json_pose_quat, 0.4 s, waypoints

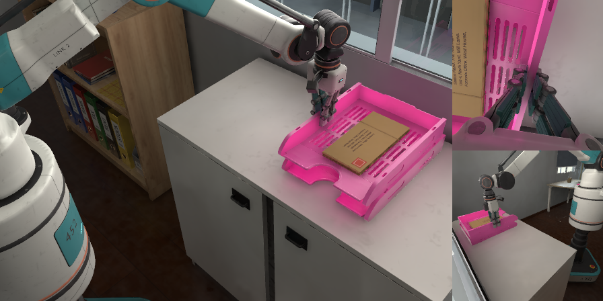R 743 346 90, -1 0 -100, -71 71 0, 10. Camera 565 -680 894, -7 74 -66, 100 2 -8
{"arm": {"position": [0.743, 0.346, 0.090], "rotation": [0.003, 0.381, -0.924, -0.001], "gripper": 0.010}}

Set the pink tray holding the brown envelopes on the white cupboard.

{"arm": {"position": [0.743, 0.346, 0.123], "rotation": [0.000, 0.381, -0.924, 0.000], "gripper": 0.000}}
